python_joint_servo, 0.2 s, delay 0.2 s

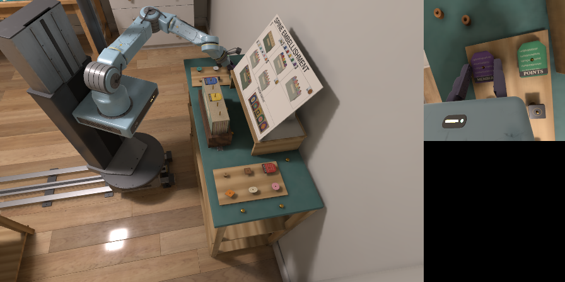R joints -90 83 -85 105 -49 -62 -32, 533 413 834, 59 26 -76, 40 -91 0, 41. Torso joints 458. Base. Camera 708 -609 1670, -14 54 -83, 95 30 4
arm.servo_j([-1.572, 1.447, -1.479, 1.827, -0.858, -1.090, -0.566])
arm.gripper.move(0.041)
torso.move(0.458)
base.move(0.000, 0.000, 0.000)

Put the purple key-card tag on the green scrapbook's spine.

arm.servo_j([-1.573, 1.439, -1.483, 1.830, -0.865, -1.093, -0.567])
arm.gripper.move(0.033)
